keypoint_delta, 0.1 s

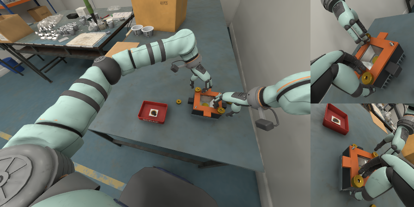R 223 377 206, 1 100 -2, -58 2 82, 37, tips 12 15 104, 17 64 105, 3 64 105. L 158 376 324, -1 100 0, -85 -1 52, 37, tips 13 -15 104, 18 -64 105, 4 -64 105. Base. Camera 466, -9 82 56, 99 11 0

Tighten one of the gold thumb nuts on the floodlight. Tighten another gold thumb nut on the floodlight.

R501499501511502522487500482t500500500m500500500 L500499500498501477505501522t500500500i500500500m500500500 B500500500
